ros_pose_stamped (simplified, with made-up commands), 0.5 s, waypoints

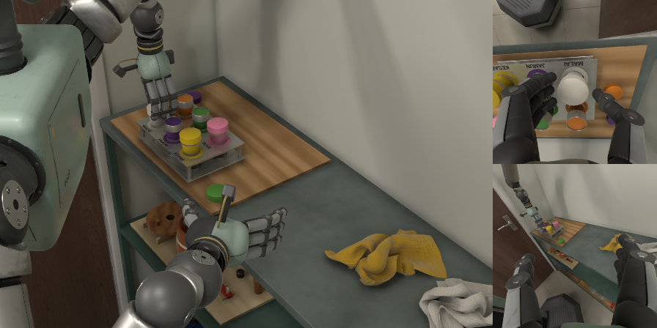R 386 -43 318, 15 94 -30, 97 -19 -13, 126, tips 0 -75 145, 23 74 147, 0 74 147, -23 74 147. L 149 625 113, 2 -4 -100, -51 86 -4, 60, tips 0 37 144, 23 -37 146, 0 -41 147, -23 -37 146. Base. Camera 481 -1030 1122, -6 81 -58, 100 6 -2
right_pose: {position: {x: 0.3858, y: -0.0433, z: 0.3178}, orientation: {x: -0.647, y: -0.483, z: -0.421, w: 0.413}}
right_gripper: {position: 0.1261}
right_thumb: {thumb_x: 0.0000, thumb_y: -0.0753, thumb_z: 0.1451}
right_index: {index_x: 0.0230, index_y: 0.0736, index_z: 0.1467}
right_middle: {middle_x: 0.0000, middle_y: 0.0736, middle_z: 0.1467}
right_ring: {ring_x: -0.0230, ring_y: 0.0736, ring_z: 0.1467}
left_pose: {position: {x: 0.1487, y: 0.6254, z: 0.1129}, orientation: {x: -0.262, y: 0.965, z: -0.020, w: 0.004}}
left_gripper: {position: 0.0603}
left_thumb: {thumb_x: 0.0000, thumb_y: 0.0374, thumb_z: 0.1445}
left_index: {index_x: 0.0230, index_y: -0.0365, index_z: 0.1465}
left_middle: {middle_x: 0.0000, middle_y: -0.0407, middle_z: 0.1470}
left_ring: {ring_x: -0.0230, ring_y: -0.0366, ring_z: 0.1463}
base: {forward: 0.0000, left: 0.0000, turn_left: 0.000}

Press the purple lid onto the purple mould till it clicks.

right_pose: {position: {x: 0.3858, y: -0.0430, z: 0.3176}, orientation: {x: -0.647, y: -0.483, z: -0.422, w: 0.413}}
left_pose: {position: {x: 0.1534, y: 0.6435, z: 0.1410}, orientation: {x: -0.316, y: 0.949, z: -0.016, w: 0.003}}
left_gripper: {position: 0.0641}
left_thumb: {thumb_x: 0.0000, thumb_y: 0.0419, thumb_z: 0.1446}
left_index: {index_x: 0.0230, index_y: -0.0397, index_z: 0.1465}
left_middle: {middle_x: 0.0000, middle_y: -0.0393, middle_z: 0.1464}
left_ring: {ring_x: -0.0230, ring_y: -0.0397, ring_z: 0.1462}
base: {forward: 0.0001, left: -0.0001, turn_left: 0.000}
